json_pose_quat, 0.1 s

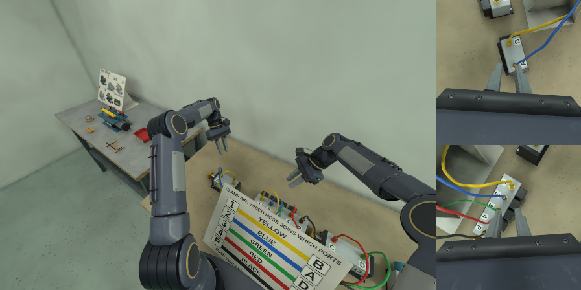R 543 39 221, -24 34 -91, 82 58 0, 23. L 534 368 220, -16 -46 -87, -94 34 0, 22. Base. Camera 42 50 795, 60 43 -68, 58 -81 0
{"right": {"position": [0.543, 0.039, 0.221], "rotation": [0.191, -0.450, -0.867, -0.098], "gripper": 0.023}, "left": {"position": [0.534, 0.368, 0.220], "rotation": [0.205, 0.557, -0.792, 0.146], "gripper": 0.022}, "base": [0.000, 0.000, 0.000]}

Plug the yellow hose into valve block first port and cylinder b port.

{"done": true}
